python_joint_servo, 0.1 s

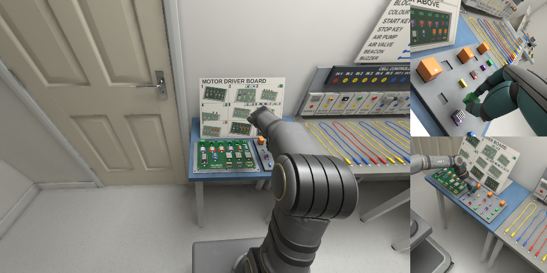R joints 2 10 -8 103 -39 60 88, 464 -163 68, 0 0 -100, 19 -98 0, 3, tips 13 27 104, 13 50 105, 6 37 53. Torso joints 371. Base. Camera 23 153 550, 74 -5 -67, -6 -100 0
arm.servo_j([0.042, 0.171, -0.133, 1.797, -0.685, 1.039, 1.529])
arm.gripper.move(0.003)
arm.move_thumb(0.013, 0.027, 0.104)
arm.move_index(0.013, 0.050, 0.105)
arm.move_middle(0.006, 0.037, 0.053)
torso.move(0.371)
base.move(0.000, 0.000, 0.000)

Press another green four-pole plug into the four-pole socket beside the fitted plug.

arm.servo_j([0.006, 0.128, -0.086, 1.822, -0.684, 0.977, 1.415])
arm.gripper.move(0.000)
arm.move_thumb(0.014, 0.038, 0.100)
arm.move_index(0.015, 0.040, 0.102)
